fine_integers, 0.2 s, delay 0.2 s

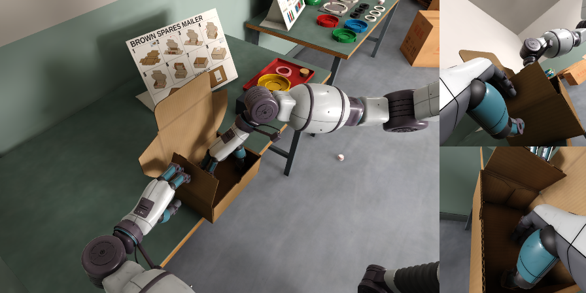R 627 14 802, 0 0 -100, 53 85 0, 68, tips 22 13 153, 30 102 154, 6 101 154. L 644 197 890, 15 -73 -67, -15 66 -74, 53, tips 22 -24 153, 30 -94 154, 6 -100 154. Base. Camera 296 481 1540, 41 -54 -74, -80 -60 0
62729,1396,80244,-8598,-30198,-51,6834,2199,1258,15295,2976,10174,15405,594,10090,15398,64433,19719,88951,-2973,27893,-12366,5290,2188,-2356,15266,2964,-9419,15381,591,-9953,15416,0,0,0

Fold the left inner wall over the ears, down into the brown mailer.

62622,1337,79083,-8583,-30206,-173,6793,2170,1449,15322,2973,10166,15430,574,10298,15482,64915,16833,87951,-1167,29153,-10967,6122,2135,-1721,15316,3040,-10133,15536,591,-9817,15467,-16,-5,0
